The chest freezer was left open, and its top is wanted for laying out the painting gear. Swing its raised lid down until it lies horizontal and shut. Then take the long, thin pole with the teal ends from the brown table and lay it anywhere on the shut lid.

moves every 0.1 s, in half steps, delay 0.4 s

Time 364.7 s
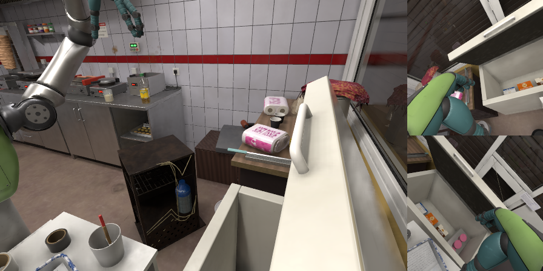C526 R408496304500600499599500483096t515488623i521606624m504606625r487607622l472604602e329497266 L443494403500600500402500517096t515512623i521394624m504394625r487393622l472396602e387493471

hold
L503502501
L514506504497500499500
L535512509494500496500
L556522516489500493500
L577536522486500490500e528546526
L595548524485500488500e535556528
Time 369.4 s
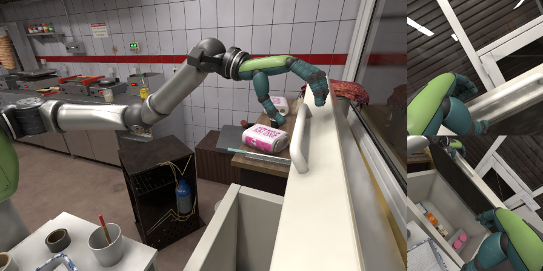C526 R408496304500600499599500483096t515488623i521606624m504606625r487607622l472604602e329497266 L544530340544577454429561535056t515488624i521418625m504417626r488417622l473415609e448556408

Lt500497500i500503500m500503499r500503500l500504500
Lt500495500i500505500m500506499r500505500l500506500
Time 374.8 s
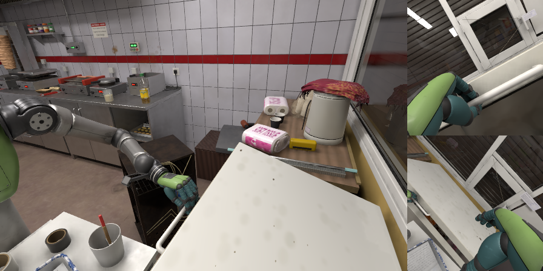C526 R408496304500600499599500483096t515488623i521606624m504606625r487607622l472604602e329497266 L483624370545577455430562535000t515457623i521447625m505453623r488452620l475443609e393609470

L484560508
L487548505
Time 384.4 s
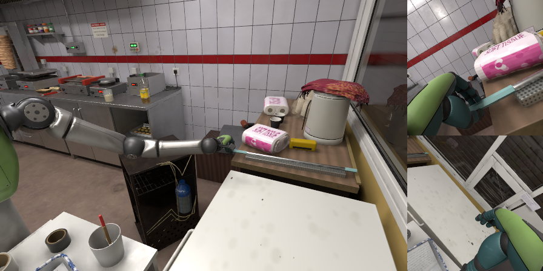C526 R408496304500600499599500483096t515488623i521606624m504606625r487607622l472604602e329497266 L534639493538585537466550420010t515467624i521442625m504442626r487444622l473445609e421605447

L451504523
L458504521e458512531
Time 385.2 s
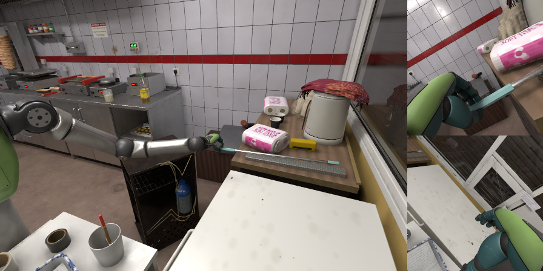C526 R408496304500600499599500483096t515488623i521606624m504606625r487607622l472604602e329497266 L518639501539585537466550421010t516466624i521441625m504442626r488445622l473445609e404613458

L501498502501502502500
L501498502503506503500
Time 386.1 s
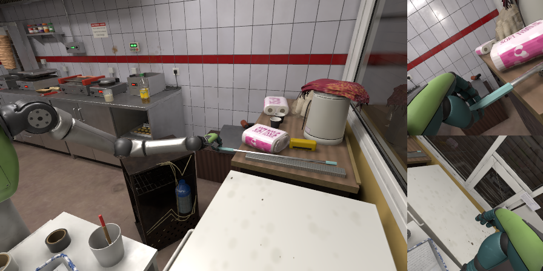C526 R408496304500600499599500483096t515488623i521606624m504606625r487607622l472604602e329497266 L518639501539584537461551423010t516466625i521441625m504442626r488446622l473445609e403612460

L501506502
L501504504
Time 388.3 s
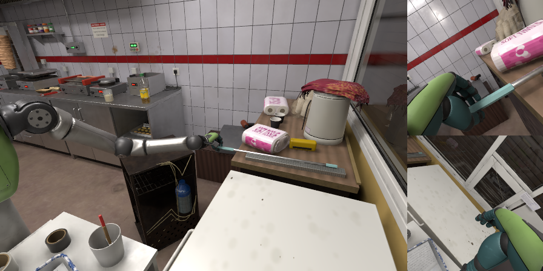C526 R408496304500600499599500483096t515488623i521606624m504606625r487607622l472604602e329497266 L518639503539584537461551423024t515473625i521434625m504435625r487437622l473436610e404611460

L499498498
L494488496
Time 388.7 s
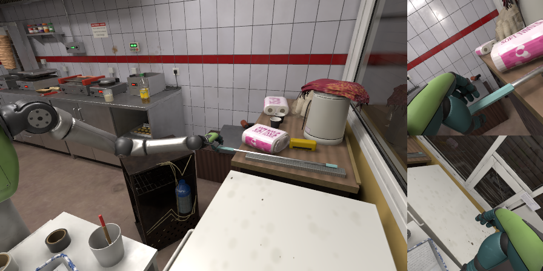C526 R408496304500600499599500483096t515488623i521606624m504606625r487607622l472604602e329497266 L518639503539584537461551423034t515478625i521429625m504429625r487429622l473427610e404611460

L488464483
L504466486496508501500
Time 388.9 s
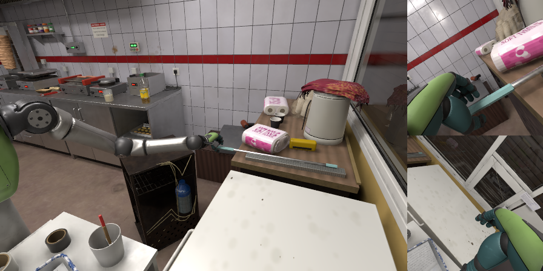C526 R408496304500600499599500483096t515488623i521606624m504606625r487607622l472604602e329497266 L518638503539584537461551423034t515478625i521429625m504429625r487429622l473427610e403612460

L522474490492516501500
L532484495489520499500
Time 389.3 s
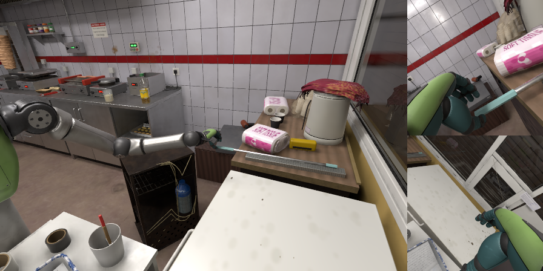C526 R408496304500600499599500483096t515488623i521606624m504606625r487607622l472604602e329497266 L517630499539585535459550424034t515478625i521429625m504429625r487429622l473427610e402612462

L534494499491518499500e515474514
L525498498494514500500
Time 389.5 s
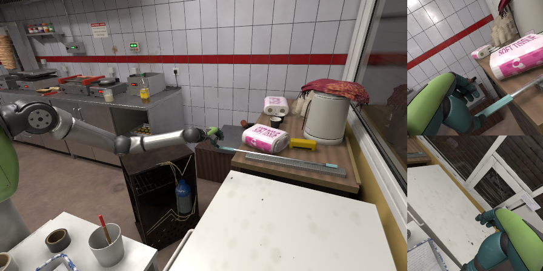C526 R408496304500600499599500483096t515488623i521606624m504606625r487607622l472604602e329497266 L520629498542586529454547425034t515478625i521429625m504429625r487429622l473426610e403610463

L517498500496510499500
L510498499
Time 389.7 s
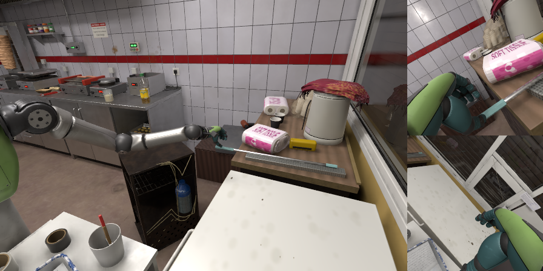C526 R408496304500600499599500483096t515488623i521606624m504606625r487607622l472604602e329497266 L525628498545587521448544427034t515478625i521429625m504429625r487429622l473426610e405607464

hold
L500500500
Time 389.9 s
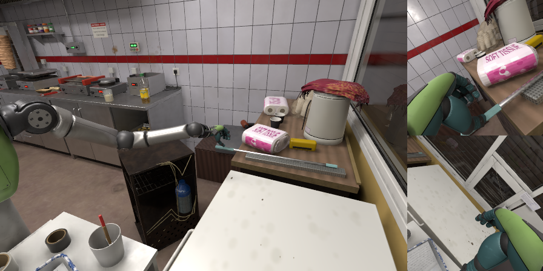C526 R408496304500600499599500483096t515488623i521606624m504606625r487607622l472604602e329497266 L528628497545587517444543429034t515478625i521429625m504429625r487429622l473426610e406605465

hold
Li500499500
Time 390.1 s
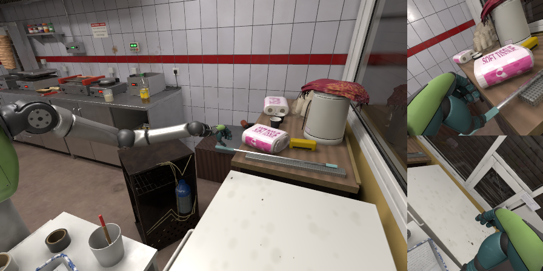C526 R408496304500600499599500483096t515488623i521606624m504606625r487607622l472604602e329497266 L529627497546588515443542430034t515478625i521429625m504429625r487429622l473426610e407604466

Lt515494500i500488501m500495501r500499500
Lt539475493i502469498m500473504r499488502l498496499
Lt551455477i504447486m500449498r498466500l495486498
Lt537440461i505442473m501436484r496439485l490464488
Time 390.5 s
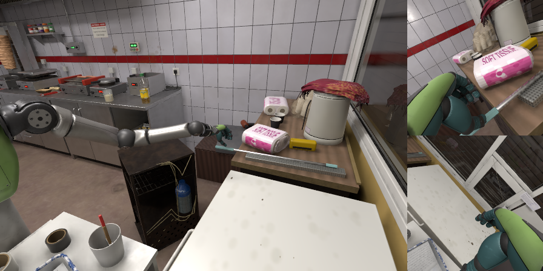C526 R408496304500600499599500483096t515488623i521606624m504606625r487607622l472604602e329497266 L529627497546587515443542430034t515478625i521429625m504429625r487429622l473426610e407604466

Lt504439455i503462478m501451479r496445479l490462483
Lt490459468i501484488r498467482l493470482
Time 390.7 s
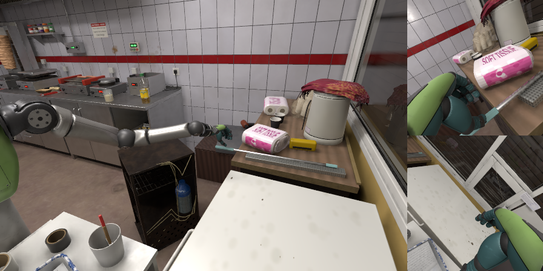C526 R408496304500600499599500483096t515488623i521606624m504606625r487607622l472604602e329497266 L529627497546587515443542430036t523475625i521422626m504426626r487428622l473426610e407604466

Lt489481485i501495495m500487489r499487489
Lt493494496i500506504m500497497r500495494l499493493
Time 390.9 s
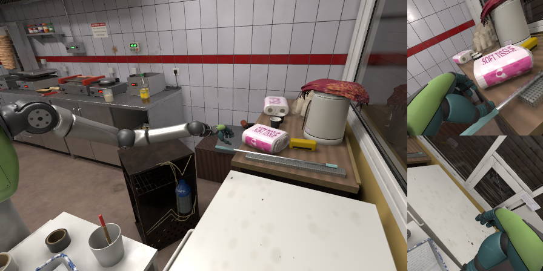C526 R408496304500600499599500483096t515488623i521606624m504606625r487607622l472604602e329497266 L529627497546587515443542430044t562448613i524387619m504391628r486406624l470417608e407604466

Lt500501502i498527512m500517509r501507504l500500499
Lt501503504i497549509m500545513r502531513l502516508
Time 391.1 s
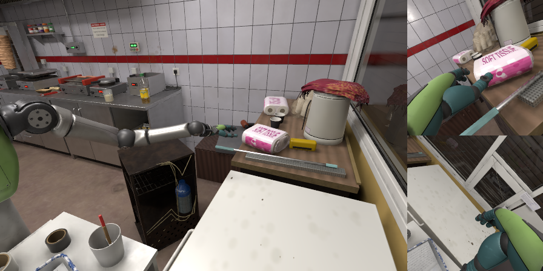C526 R408496304500600499599500483096t515488623i521606624m504606625r487607622l472604602e329497266 L529627497546587515443542430034t568408582i526362603m504358612r483366608l463389597e407604466

Lt504506505i498547500m500554504r503550508l505537510
Lt504505503i499532492m500544494r503550498l506542501
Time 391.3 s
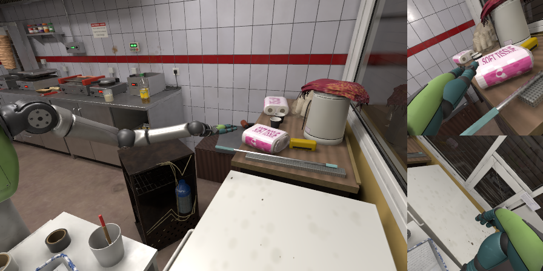C526 R408496304500600499599500483096t515488623i521606624m504606625r487607622l472604602e329497266 L529627497546587515443542430027t560398574i526360601m504351607r483360603l461381590e407604466

Lt503503501r502530493l505532494
Lt503502501l502517494
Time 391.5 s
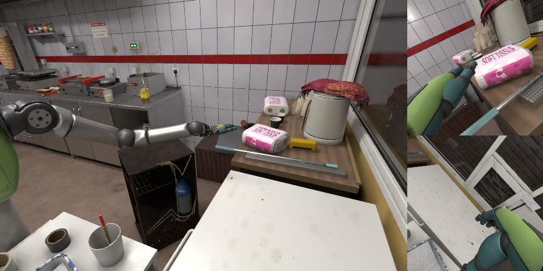C526 R408496304500600499599500483096t515488623i521606624m504606625r487607622l472604602e329497266 L529627497546587515443542430013t559398575i525378611m504362614r483364605l461381589e407604466

Lm500503499r500505498l501507497
L500504500
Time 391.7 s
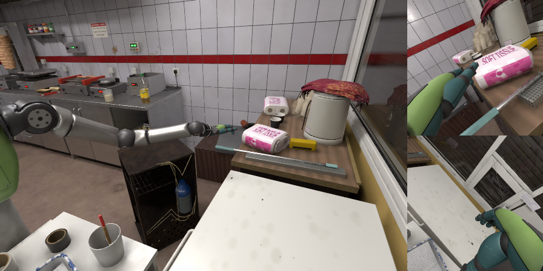C526 R408496304500600499599500483096t515488623i521606624m504606625r487607622l472604602e329497266 L529627497546587515443542430000t561401579i524411610m504401617r485400614l465406599e407604466

L500518500
L499536503
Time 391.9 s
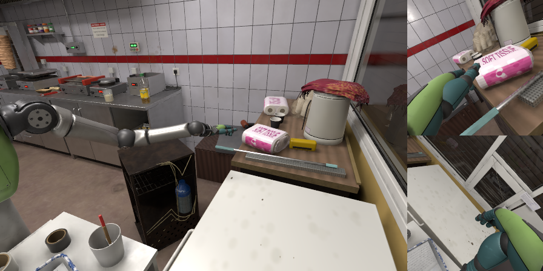C526 R408496304500600499599500483096t515488623i521606624m504606625r487607622l472604602e329497266 L529627497546587515443542430000t563403579i523419605m504414612r487418608l468427593e407604466

L497550503
L497554503
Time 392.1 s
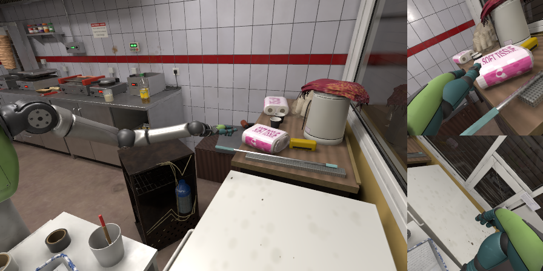C526 R408496304500600499599500483096t515488623i521606624m504606625r487607622l472604602e329497266 L529627497546587515443542430000t564404580i523420605m504416611r487421607l468431591e407604465

L498556501500498500500
L500550500
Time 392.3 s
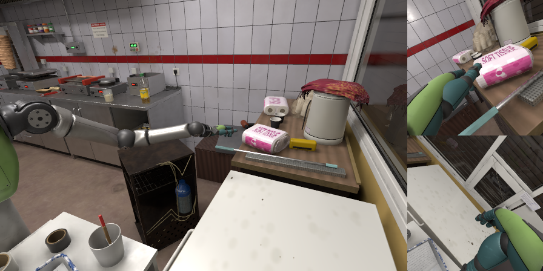C526 R408496304500600499599500483096t515488623i521606624m504606625r487607622l472604602e329497266 L529630497546587515443542430000t564404580i523420605m504416611r487422606l468431591e407605464

L500544500
L500540500
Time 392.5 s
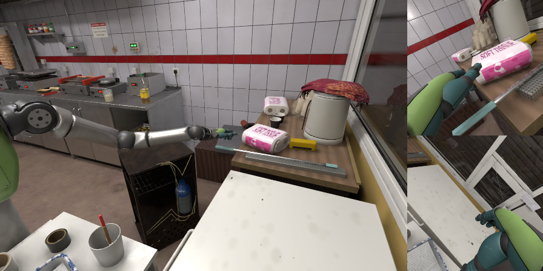C526 R408496304500600499599500483096t515488623i521606624m504606625r487607622l472604602e329497266 L528636498546588515443542430000t564404580i523420605m504416611r487422606l468431591e407607463

L498532494
L496526489
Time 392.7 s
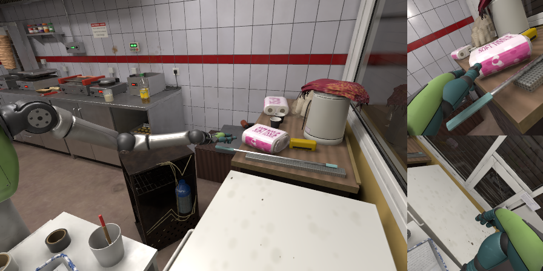C526 R408496304500600499599500483096t515488623i521606624m504606625r487607622l472604602e329497266 L528642498546588515443542429000t564404580i523420605m504416611r487422606l468431591e407608460

L494518487
L490510489
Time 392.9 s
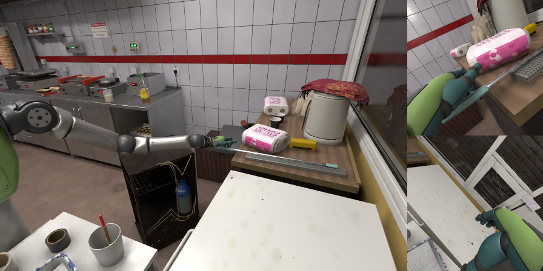C526 R408496304500600499599500483096t515488623i521606624m504606625r487607622l472604602e329497266 L528646498546587515443542429000t564404580i523420605m504416611r487422606l468431591e408609459

L491504493
hold
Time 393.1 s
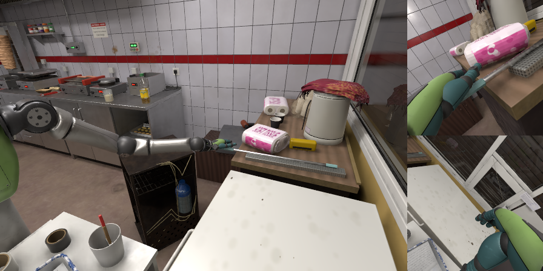C526 R408496304500600499599500483096t515488623i521606624m504606625r487607622l472604602e329497266 L528650497546587515443542429000t564404580i523420605m504416611r487422606l468431591e408610457

hold
hold
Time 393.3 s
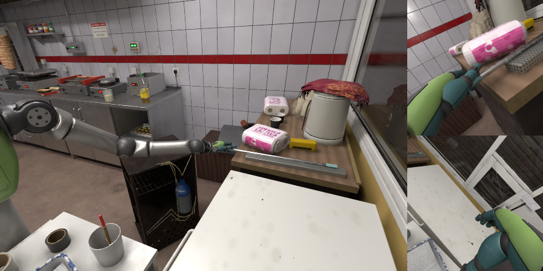C526 R408496304500600499599500483096t515488623i521606624m504606625r487607622l472604602e329497266 L527652496546587515443542429000t564404580i523420605m504416611r487422606l468431591e407612457

hold
hold
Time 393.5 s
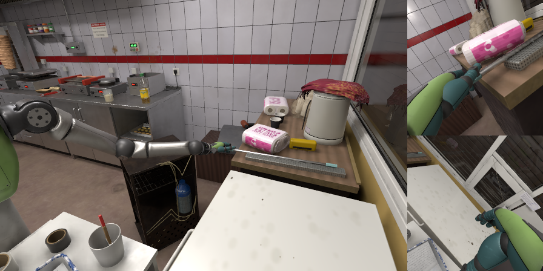C526 R408496304500600499599500483096t515488623i521606624m504606625r487607622l472604602e329497266 L527652495546587515443542429000t564404580i523420605m504416611r487422606l468431591e406612457

Li500503498m500503498r500503498l500503499
Li499516490m500518489r501517489l502514491
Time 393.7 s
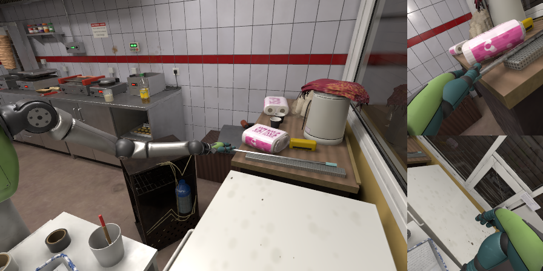C526 R408496304500600499599500483096t515488623i521606624m504606625r487607622l472604602e329497266 L527652495546588515443542429000t564404580i523420605m504416611r487422606l468431591e406612457

Li499524479m501526477r501524477l502519481
Li499521478m501523476r501521476l501512489
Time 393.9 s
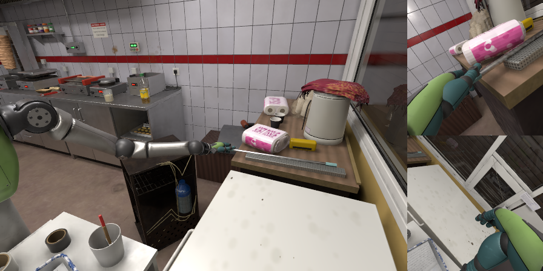C526 R408496304500600499599500483096t515488623i521606624m504606625r487607622l472604602e329497266 L527652495546588515443542429000t564404580i523420605m504416611r487422606l468431591e406612457

Li500510489m500511489r501510489l500501499
Li500501499m500501499r501501499l500501499
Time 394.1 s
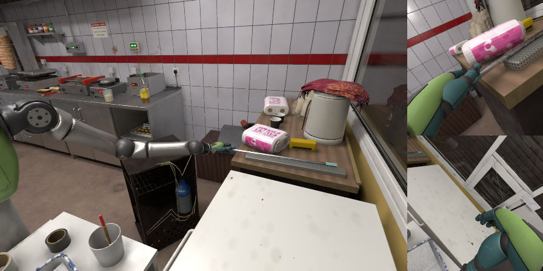C526 R408496304500600499599500483096t515488623i521606624m504606625r487607622l472604602e329497266 L527652495546588515443542429000t564404580i523421604m504418610r487424605l469433590e406612457

Lt499500500i500501498m500501498r500501499l500501499
Li500501498m500501498r500501498l500501498
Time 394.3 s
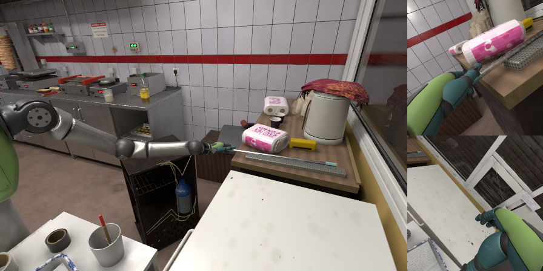C526 R408496304500600499599500483096t515488623i521606624m504606625r487607622l472604602e329497266 L527652495546588515443542429000t564404580i522439590m506438595r486442590l471448577e406612457

Lt498499500i500501498m500501498r500501498l500501499
L500490500499500496500t496498499i500501499m500501498r500501499
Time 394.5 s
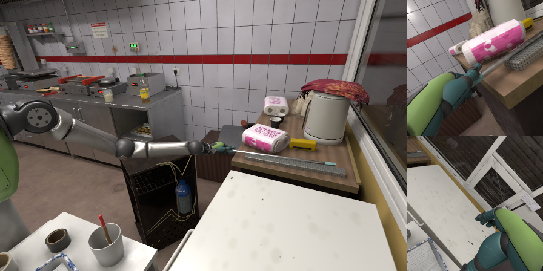C526 R408496304500600499599500483096t515488623i521606624m504606625r487607622l472604602e329497266 L527652495546588515443542429000t564404580i522445583m505444587r488448582l470447579e406612457

L500478500495500493500r500501499e490498514
L499462496494500489500
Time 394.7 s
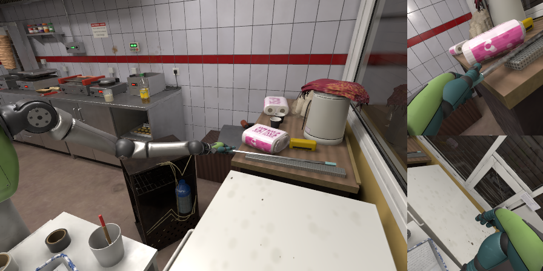C526 R408496304500600499599500483096t515488623i521606624m504606625r487607622l472604602e329497266 L527652495546588515443542429000t564404580i522445583m505444587r488447582l471449576e406612457

L498450494495500485500t497499499i500501499m500501498r500501499l500500499
L497440491493500486500t496499499r500501499l500501499
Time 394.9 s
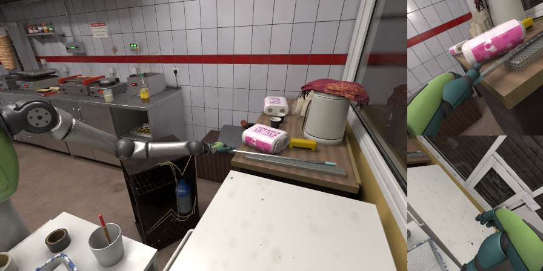C526 R408496304500600499599500483096t515488623i521606624m504606625r487607622l472604602e329497266 L527652495546587515444542429000t563404580i522445582m505444586r488448581l470449576e406612457

L497430486494500487500t496498499i500501498m500501498r500501498l500501499
L498430482497500491500t497499499i500501498m500501498l500501498
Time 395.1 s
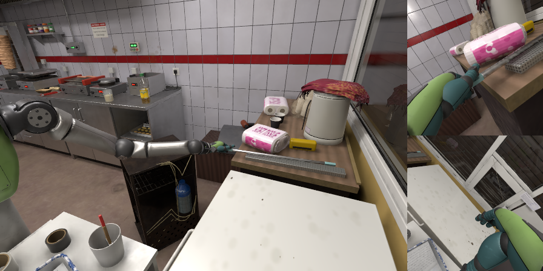C526 R408496304500600499599500483096t515488623i521606624m504606625r487607622l472604602e329497266 L527649495549586513445543428000t560402579i522446581m505445584r488449581l471450575e404612459

L497440480i500501497m500501498r500501498
L499454484m500501497r500501498l500501498e498492511
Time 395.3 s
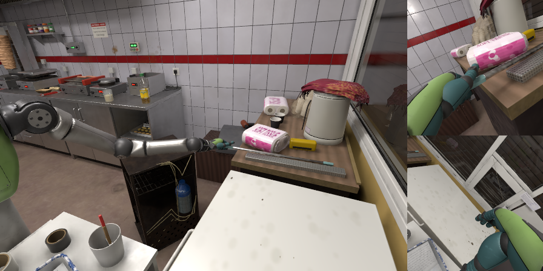C526 R408496304500600499599500483096t515488623i521606624m504606625r487607622l472604602e329497266 L526643494554584512447544427000t558402579i522447582m505445583r488450580l471450575e402613460

L500466487i500501497m500501497r500501497l500501498
L499480492
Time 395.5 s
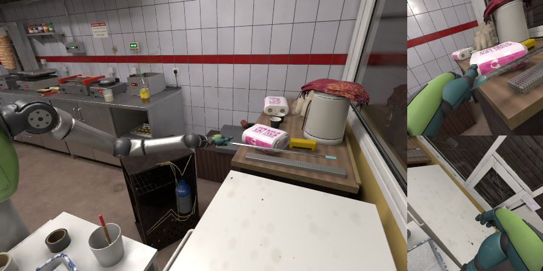C526 R408496304500600499599500483096t515488623i521606624m504606625r487607622l472604602e329497266 L526635492557582510449545426000t556401578i522448581m505446582r488450579l471451574e401613461

L501492496i500501497m500501497r500501498
L500498500499502496500i500501497r500501498l500500499
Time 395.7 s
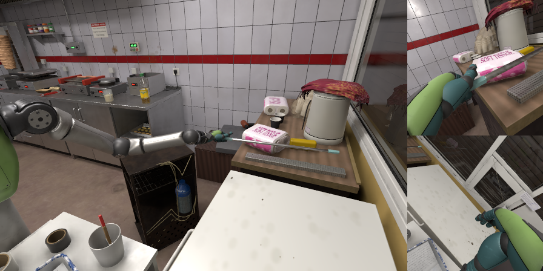C526 R408496304500600499599500483096t515488623i521606624m504606625r487607622l472604602e329497266 L526628490558581510449545426000t555400578i522449580m505446581r488451578l471451573e400612462

L500500500
Lm500501498r500500498
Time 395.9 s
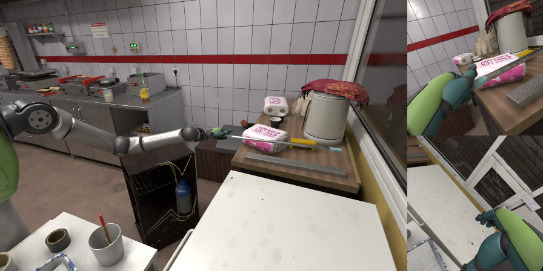C526 R408496304500600499599500483096t515488623i521606624m504606625r487607622l472604602e329497266 L526625489557581510449545426000t554400578i522449580m505447579r488451576l471452572e401611463

Li500501498
L498498488499504498500r500500499
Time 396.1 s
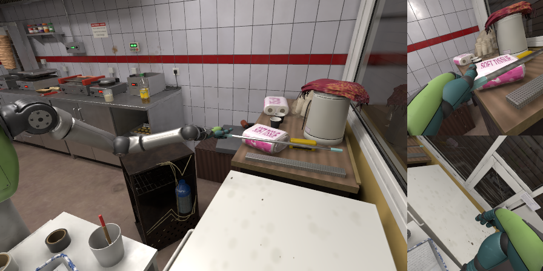C526 R408496304500600499599500483096t515488623i521606624m504606625r487607622l472604602e329497266 L526625489558581510449545426000t554400578i522450579m505448578r488452575l471452571e400611463

L497496472501510496500r500500499
L496496453502518493500
